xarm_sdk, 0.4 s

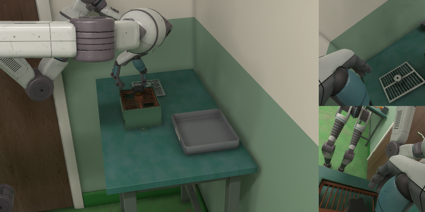R 653 137 927, 0 -1 -100, -96 29 0, 66, tips 22 7 153, 30 93 155, 5 93 155. L 647 402 1005, 0 0 -100, -100 0 0, 119, tips 21 13 152, 30 -130 154, 6 -130 154. Base. Camera 553 -1257 1579, 13 87 -48, 98 -17 -4
right.set_servo_cartesian([653.2, 137.2, 926.8, -179.8, -0.4, -106.9])
right.set_gripper_position(475)
right.move_thumb(21.8, 6.6, 153.3)
right.move_index(30.2, 93.4, 154.9)
right.move_middle(5.3, 93.4, 154.8)
left.set_servo_cartesian([646.6, 401.9, 1004.5, 180.0, -0.1, -90.0])
left.set_gripper_position(850)
left.move_thumb(21.4, 13.5, 151.9)
left.move_index(29.9, -129.6, 153.6)
left.move_middle(5.8, -130.1, 154.5)
base.move(0.0, 0.0, 0.0)

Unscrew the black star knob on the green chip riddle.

right.set_servo_cartesian([632.2, 109.6, 926.5, -179.9, 0.2, -127.5])
right.set_gripper_position(343)
right.move_thumb(23.0, 26.4, 152.8)
right.move_index(30.2, 94.0, 154.9)
left.set_servo_cartesian([646.3, 400.5, 1005.2, 180.0, 0.0, -90.0])
base.move(-0.4, 0.2, 0.0)
